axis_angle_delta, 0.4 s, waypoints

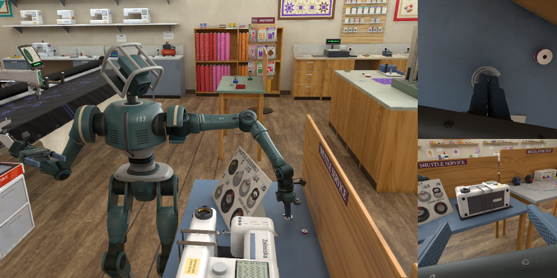R 333 -266 350, 44 90 -7, 89 -42 18, 110. L 201 719 50, -2 13 -99, 99 15 0, 4. Base. Camera 1564 464 894, -94 -7 -34, -6 100 -2

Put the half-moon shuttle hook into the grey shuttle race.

right position: 0.0 0.0 0.0
left position: 0.2 -1.1 14.5; rotation: 0.23 0.05 -0.97 22.5; gripper: 0.0
